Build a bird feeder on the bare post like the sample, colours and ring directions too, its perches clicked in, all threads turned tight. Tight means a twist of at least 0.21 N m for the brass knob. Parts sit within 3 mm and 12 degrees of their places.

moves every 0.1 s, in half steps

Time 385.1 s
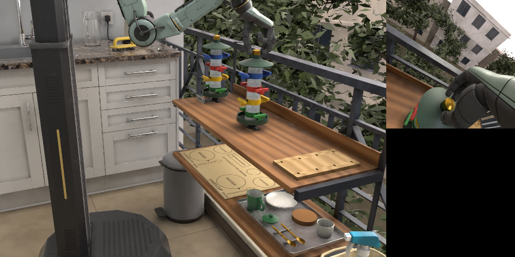C521 R560566629500600499595501532035t519529648i531583650m508583649r487549578e456548619

R500500500502424500500r500500502
R500500500502422500500
R500502500502420500500
R500502500502416502500
R500500500502418502500
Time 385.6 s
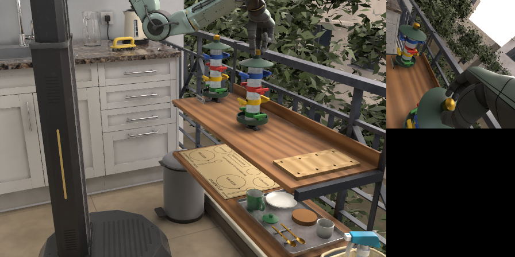C521 R560566629500600500546500589035t520529648i531583650m508583649r487548579e470542613

R500498498502450500500
R500498500500484500500
R498498502500498502500
hold
Rt500501500m500499500
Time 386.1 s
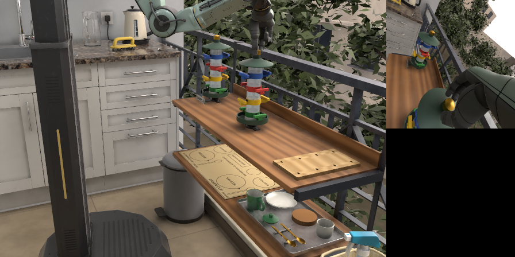C521 R559565629500600500532500595035t520529648i531583650m508583649r487548579e476539612

R500502498500500500500t500504500i500496500m500496500
hold
R500500500t500504500m500496500
Rt500504500i500496500m500496500
hold
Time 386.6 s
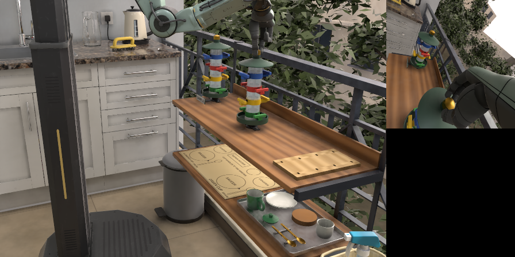C521 R560566629500600500532500595025t520534649i531578650m508577650r487548579e476539612

Rt500505499i499499500m500498499r500500499
Rt501511497i499497499m500496498r500500496
R500500500500506500500t501515495i499495498m499494497
R500500502500538500500t501510497i500496499m500496498r500500496
R500498502500570500500t501511498i500495499m500494499r500500497
R500498502500582500500t501513497i499494499m500495499r500500497
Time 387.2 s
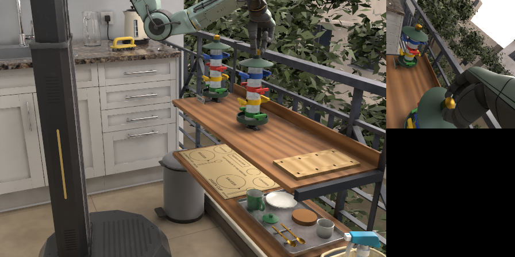C521 R560566629499600500557500582021t519536648i531576649m508576649r487548574e469543613

R500498502498582500500t501515496i499493498m500494498r500501497
R500500502498580500500t502517495m500493497r500501497
R500500502498576498500r500501497
R500498502498574498500t503518495i498492498m499492498r500501497
R502498502500574500500
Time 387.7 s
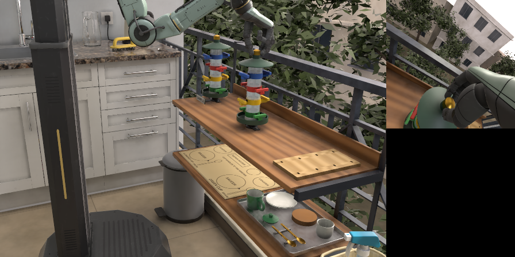C521 R559566629499600500597501522020t519536648i531575649m508575649r487550569e455548620

R502498500500574500500
R502498500498574500500r500502499
R502498500498574500500t503517495i499493498m500494497
R502498500498576500500t503515496i499494498m500494498
R502498500498578500500t502514496m501495498
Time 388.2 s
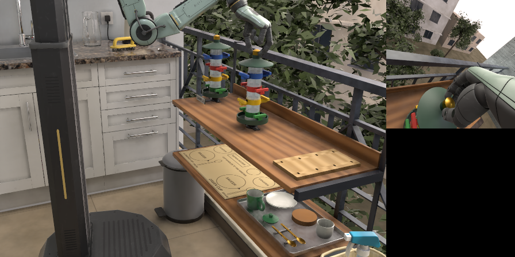C521 R559566629500600500589500454020t519536648i531575649m507575649r487552568e456548626

R502498500498580500500t502513496
R502498500500584502500
R502498500500582502500t502514496
R500498498498552502500t506517496i499493498m499492497
R500496500498518500500t508518495i499492498
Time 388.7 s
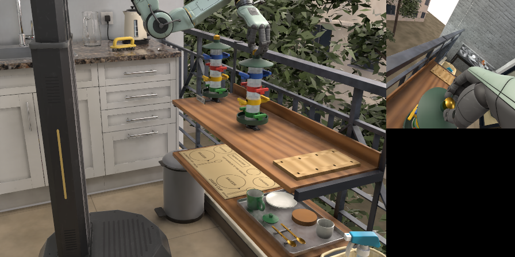C521 R560566629500600500540500408020t516536648i531575649m508575649r487552568e468543633

R500496500500504500500
Ri498493498
Rt506512497i498495498m500495498
R502498498t502504499i500498499m500498499
R502500498500494500500t500499500i501500500m500501500
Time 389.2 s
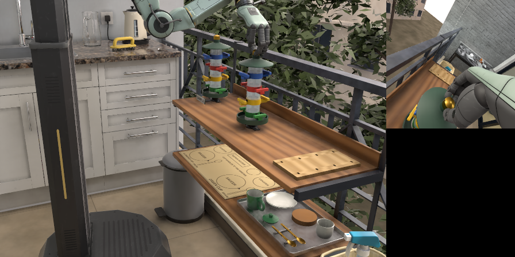C521 R559566629500600500538500408020t516536648i531576649m508575649r487552568e468543633

R502502500500462500500i501501500
R500502500500430500500m500502500
R498500498500420500500t501500500i500502500
R498500500502420500500t500498500i500503500m500503500
R498500500502420500500t501495500i499505500m500507500r500498503
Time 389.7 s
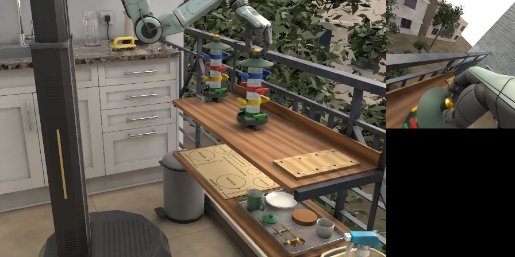C521 R560566629499600500583501444026t517533648i532578649m508578649r487552568e457547627

R500500500500424500500t502495500r500497507
R500502500500426498500t502497500i499503500m500504500r500497508
R500502500502426498500r500499507
R498500498502426500500t501500500r500500505
R498500498502426500500
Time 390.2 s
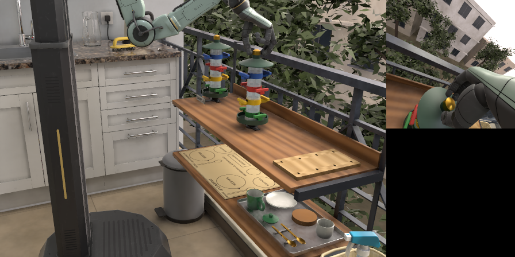C521 R560566629500600499599500513035t519529648i531582649m508584649r487549578e454549621

R500500500502424500500r500500502
R500500500502424500500
R500502500502422500500
R500502500502418502500
R500500498502432502500
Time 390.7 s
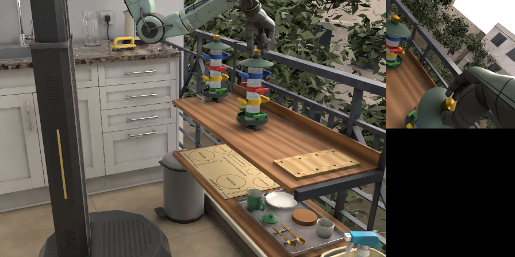C521 R560566629500600499564500577035t519529648i531583649m508584649r487549579e466544614

R500498498502466500500
hold
hold
R498500502
hold
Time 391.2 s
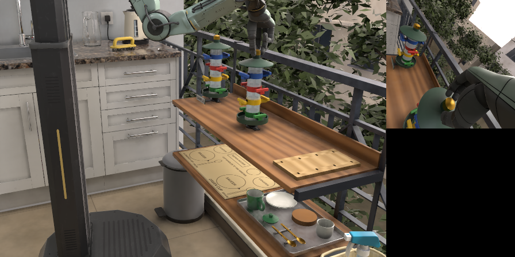C521 R559566629500600500552500585035t519529648i531582649m508584649r487549579e470542613

R500502500
hold
hold
R498500502
hold
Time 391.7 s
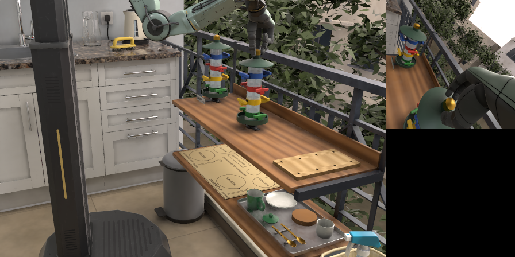C521 R559566629500600500552500585035t519529648i531583649m508584649r487549579e470542613

hold
Rt500502500i500499500m500498500
Rt500504500i500497500m500496500
hold
Rt500503500i500497500m500496500
Rt500503500i500497500m500496500
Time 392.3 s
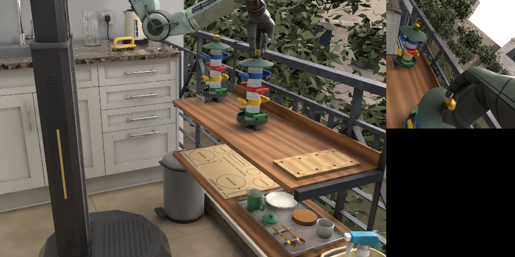C521 R559566629500600500552500585028t519533648i531579649m508579649r487549579e470542613

Rt500503500m500496500
Rt500500501i500497500m500496500
Rt500498500m500501500
Ri500497501
Ri500497501
Ri500496500
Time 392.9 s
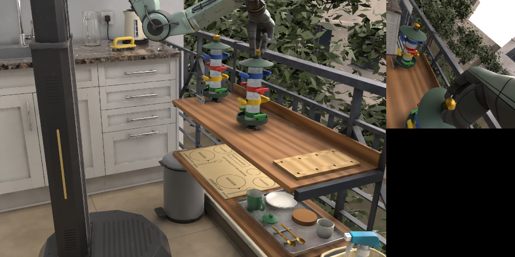C521 R559566629500600500552500585026t519532648i531574650m508578650r487549579e470542613

Rt500501500i500499499
Rt502517496i499492497m500492497r500500499
Rt504535488i497483494m499484494r500500496
Rt504538485i497480493m499483493
Rt503531488i497483494m499486494r500500496
R502498500498516500500t503532488i497483494m500485494r500500497
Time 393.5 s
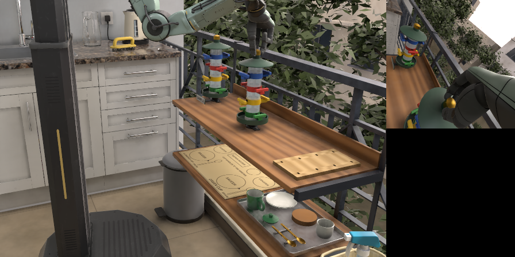C521 R559566629500600500552500585018t520536648i531572650m507575649r487549575e470542613

R502500500498550502500r500500497
R500500498500574500500t504536485i497481493m500483493r500501497
R500500498500580498500t508541482i497480492m499480491r500501497
R503498497498580500500t512544479i496479491m498476489r500501497
R503498497498576500500t515543479m498476488r500501497
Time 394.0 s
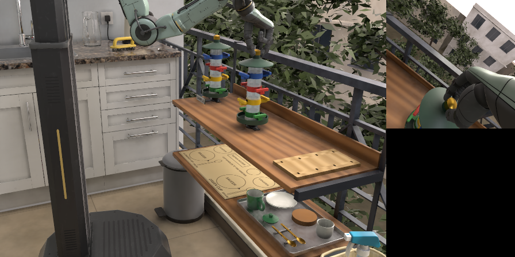C521 R559567630499600501592501540015t510539647i532569649m507577650r487550570e457548618

R503498495498574500500t518542480r500501497
R504496493498574500500t519542480i496480491r500501498
R502496490498552500500
Rt521543479
hold
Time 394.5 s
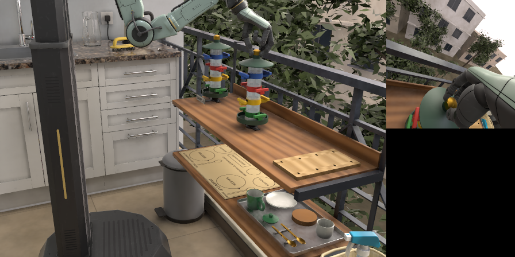C521 R559567630500600501600500492014t510539646i532568649m505576649r487551568e452549622

R502496492
R501496494t521542479i494479490
Rt519537484i495482492m502480490
Rt508516495i497492497m501491496
Rt499500500i501500500m499500500
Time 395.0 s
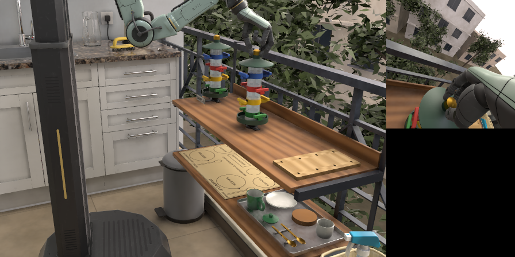C521 R559567630500600501600500492015t512539647i533569649m506575649r487551568e452549622

Rt499500500m499500500
Rt500500499i500501500m499501500
Rt501500500
Rt501499500i499502500m500503500
Rt502495500i499507499m501506500r500499502
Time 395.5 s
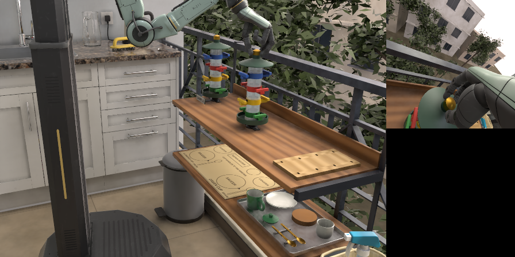C521 R559566629500600500600500491021t511535647i534573650m504577649r487551568e453549622

Rt506491500i498512499m502509500r500499506
Rt508492501i497512499m503507500r500497508
Rt506497502i498507501m502503501r500498508
Ri499501501m502499500r500499506
Ri500498501m501498500
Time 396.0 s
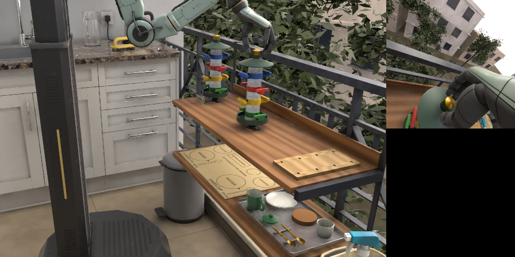C521 R559566629500600500600500491039t519528649i531586650m507585650r487548578e453549622

Rr500500502
hold
Rt501501500
Rm500499500
R500500500500498500500
R500500500500474500500
R500500500500444500500
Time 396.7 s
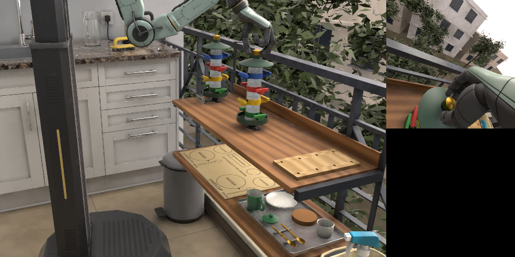C521 R559566629500600500600500499036t519529649i531584650m508583650r487548579e453549622

R500500498500430500500
R500500498500426500500
R502500500500424500500
R500500500502422500500
R500498500502420502500
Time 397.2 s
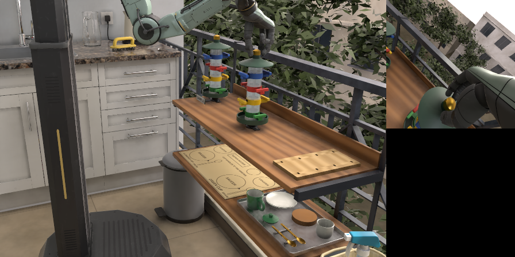C521 R559567629500600499577500564036t519529649i531584650m508583650r487548579e462546616

R502498498502430500500
R502498498502462500500
hold
hold
R498500502500500500500
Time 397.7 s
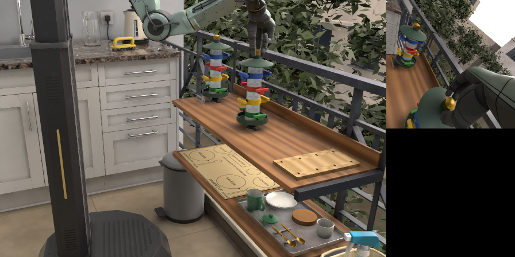C521 R560566629500600500552500585036t519529649i531584650m508583650r487548579e470542613

hold
hold
Rt500503500i500497500m500498500
Rt500506500i500495500m500495500
Ri500495500
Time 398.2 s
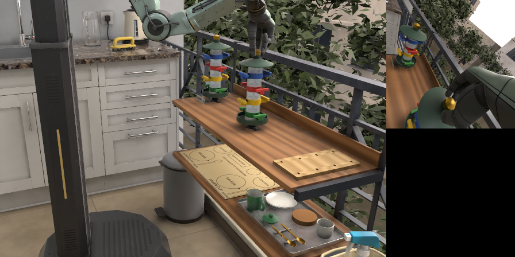C521 R559566629500600500552500585031t520532649i531581650m508581650r487548579e470542613

Rt500505500i500495500m500495500
Rt500505500i500495500m500495500
Rt500500499i500495500m500499500
Ri500495500m500501500
Rt501516496i499494498m500493497r500500499
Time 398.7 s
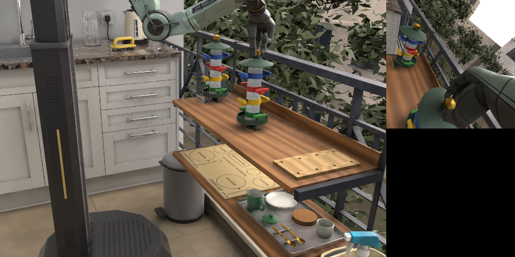C521 R559566629500600500552500585023t520534648i531574650m508578650r487548579e470542613

Rt503532489i497487495m499485494r500500497
Rt503533489i497487495m499485494r500500496
R500500500500514500500t504535486i497484494m499484493
R502500502500546500500r500500497
R502500502498572500500t506538484i497482493m500482492r500500497
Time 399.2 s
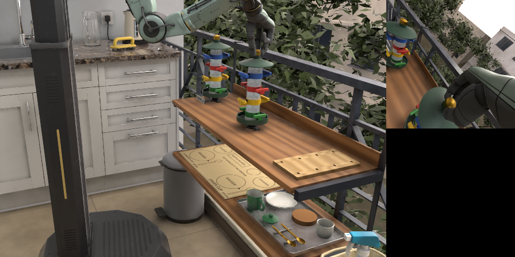C521 R559566629499600500570500571018t515538648i531573649m507576649r487548575e466544614

R502498500498580500500t509542480i497480492m499480491r500500497
R504498499498578500500t513546477i496479491m499477489r500501497
R505498497498576498500t516546477m499476488r500501497
R505498497498576498500t518545478r500501497
R503498497498574500500t519545477m499475488r500501497
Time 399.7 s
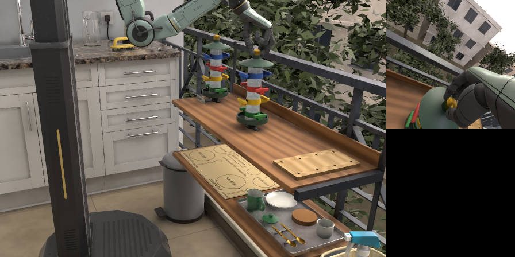C521 R559567630500600500600500508015t510540647i533570649m509577650r487549570e454549620

R503498495498554500500
Rt521545477m496474487r500502498
R501498496500506500500
R500498498t522546477i495479491
Rt518541481i495478491m501485493
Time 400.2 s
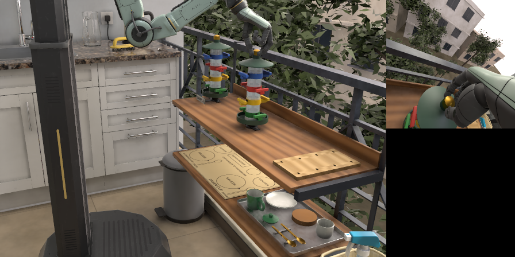C521 R559567628500600500600500491012t514540647i533575650m504568646r487552567e452549622

Rt508519494i497489496m502496498
Rt498499500i499499500m501503501
Rt498499500m500503501
Rt498499500i499499500m500503501
Ri499500499m500502500
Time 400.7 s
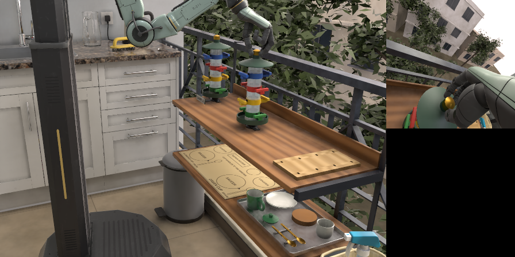C521 R560566629500600500600500490019t511536648i533575650m505573648r487552567e453549622

Rt501500499i500502499m500503499
Rt502495499i500506499m500507500r500499502
Rt506490500i499509500m501513501r500498506
Rt508490501i498506501m502512502r500499506
Rt506496501m502505501r500499507
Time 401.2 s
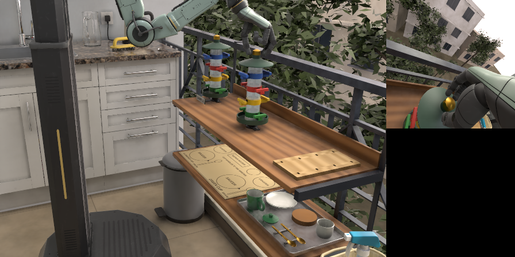C521 R559566629500600500600500491040t518527648i531584650m507586649r487550573e453549622

Rt502501501m502499501r500499506
Rr500499505
Rt500501500r500499503
Rm500499500
Rt501500500i500499500r500500501
Rt501503500i500498500m500499500
R500500500500498500500t500499500i500499500
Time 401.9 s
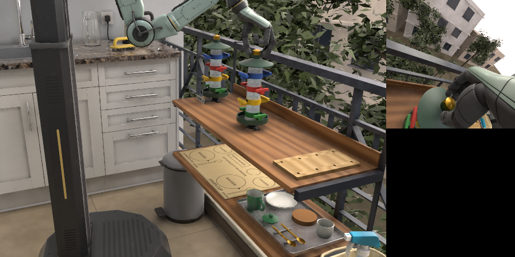C521 R559566629500600500600500491035t520530648i531583650m508584650r487549580e453549622

R500500500500476502500t500500501i500501500
R500500500500448502500t500499500i500501500
R500500500500430500500t500501500
R500500498502426500500
R502498498502426500500
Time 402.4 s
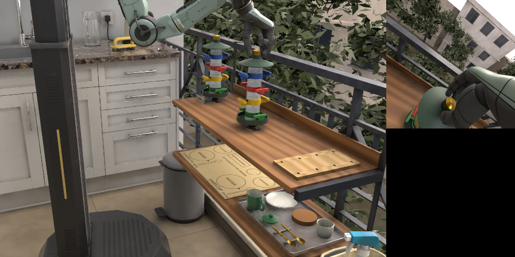C521 R559566629499600499590501544035t520529649i531583650m508583650r487549580e457548618

R500498500502424500500
R500500500502420500500
R502500500502426500500
R502498500502458500500
hold
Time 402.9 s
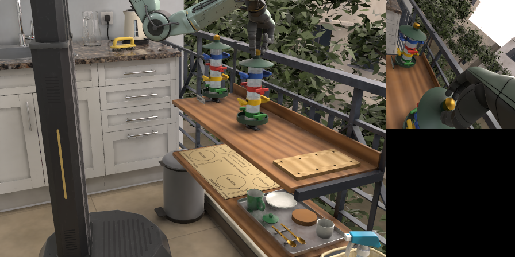C521 R560566629500600500552500585035t520529649i531583650m508583650r487549580e470542613

hold
hold
hold
Rt500502500i500498500m500498500
Rt500505500i500495500m500495500
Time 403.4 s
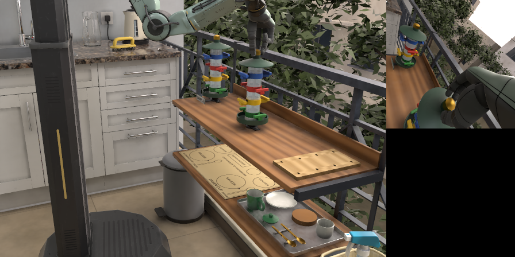C521 R560566629500600500552500585033t520530649i531582650m508582650r487549580e470542613

hold
R498500500t500504500i500495500m500495500
Rt500499500i500495500m500495500
Rt500499500i500495500m500495500
Rt500502500i500499500m500499500
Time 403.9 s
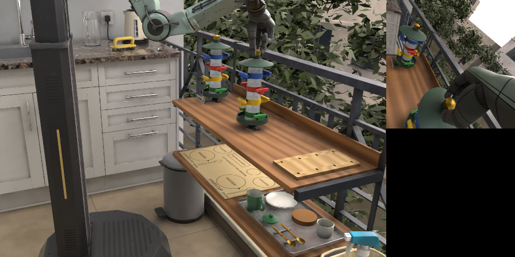C521 R559566629500600500552500585024t519532649i531575650m508576650r487549580e470542613

Rt502522494i498491497m499491496r500500498
Rt504539485i497482493m499483492r500500496
Rt506547477i496477490m499478488
R500498500500510500500t507545478r500500496
R500498500498542500500t507545478i496475490m498477489r500500497
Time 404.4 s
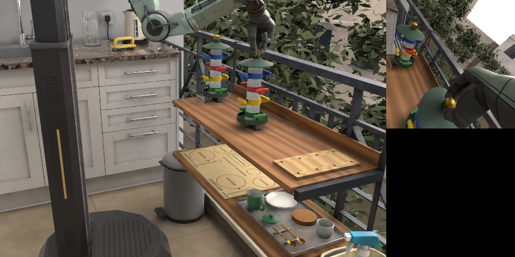C521 R559567629499600500558500581019t517537648i530574649m509575649r487549575e469543613

R500498502498572500500r500500497
R500498500500580500500t510545478r500501497
R502498498498578500500t514546478i498478491m501476488r500501497
R504498499498576500500
R503498497498574498500t516544479i496479491r500501497
